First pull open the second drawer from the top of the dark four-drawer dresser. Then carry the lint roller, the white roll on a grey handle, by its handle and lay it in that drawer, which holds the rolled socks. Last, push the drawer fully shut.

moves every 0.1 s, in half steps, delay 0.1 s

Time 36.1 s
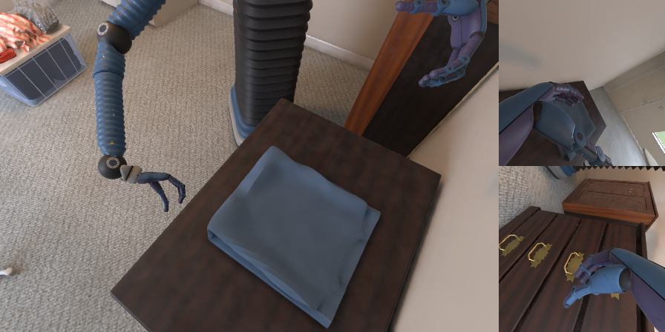C560 R439720342545561435582500557040t514513644i523569642m506569642r489570637e385644474 L581570355406512467465459584116t515527639i523389642m506389642r489388637e679522498

done
